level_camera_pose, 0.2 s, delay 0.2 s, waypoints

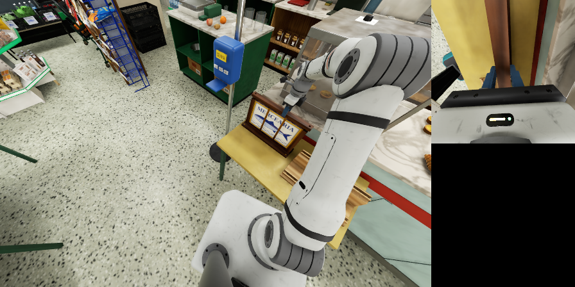R 371 549 543, 1 100 1, 73 -1 68, 29. Base. Camera 812, 0 84 54, 100 0 0
R593637386501600501573499568029 B500500500

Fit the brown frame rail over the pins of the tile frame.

R593640386501600501573499568000
